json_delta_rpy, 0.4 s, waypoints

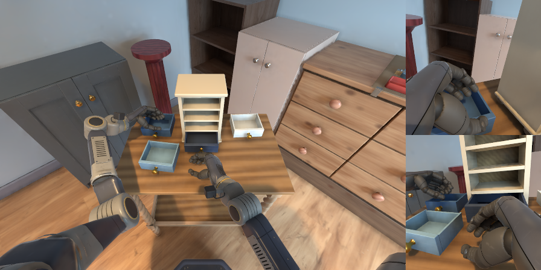R 454 37 802, 35 73 -59, 92 -13 38, 20, tips 16 29 125, 21 65 125, 4 65 126, -12 65 122, -28 68 110. L 652 181 827, 10 -76 -64, -96 10 -27, 41, tips 15 -19 124, 21 -75 126, 4 -75 125, -12 -76 122, -28 -78 109. Base. Head 0 48. Camera 112 0 1349, 67 0 -74, 0 -100 0

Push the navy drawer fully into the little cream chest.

{"right": {"position": {"x": 44.0, "y": -0.2, "z": -6.9}, "rotation": {"roll": -0.6, "pitch": 0.0, "yaw": 1.3}, "grip": 0.22, "index": {"index_x": 0.0, "index_y": -0.5, "index_z": 0.0}, "middle": {"middle_x": 0.0, "middle_y": 0.1, "middle_z": 0.0}, "little": {"little_x": -0.1, "little_y": 0.0, "little_z": 0.0}}, "left": {"position": {"x": 0.0, "y": 0.4, "z": 0.1}, "thumb": {"thumb_x": 0.1, "thumb_y": 0.2, "thumb_z": 0.0}, "middle": {"middle_x": 0.0, "middle_y": -0.3, "middle_z": 0.2}, "ring": {"ring_x": 0.0, "ring_y": -0.3, "ring_z": 0.0}, "little": {"little_x": -0.1, "little_y": -0.6, "little_z": 0.0}}, "base": {"forward": 0.0, "left": 0.1, "turn_left": 0.0}, "head": {"pan": 0.2, "tilt": 0.0}}
